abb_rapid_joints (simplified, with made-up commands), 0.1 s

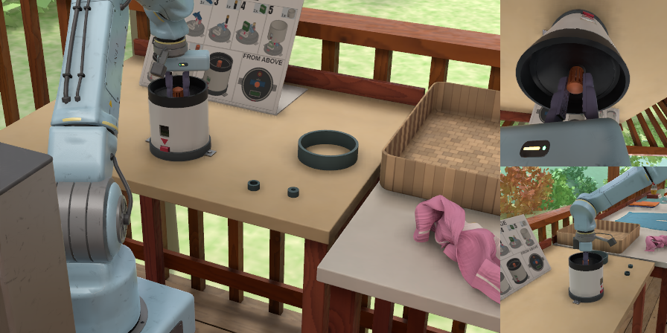R joints -25 43 -11 79 -10 68 -34, 626 196 927, 0 0 -100, -48 88 0, 21. Torso joints 477. Camera -670 -627 1572, 79 39 -47, 44 -90 0
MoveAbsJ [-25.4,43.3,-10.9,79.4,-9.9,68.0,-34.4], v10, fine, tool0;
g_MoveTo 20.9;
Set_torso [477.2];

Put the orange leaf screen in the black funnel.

MoveAbsJ [-25.0,43.4,-10.6,79.3,-9.6,68.2,-34.8], v20, fine, tool0;
g_MoveTo 31.0;
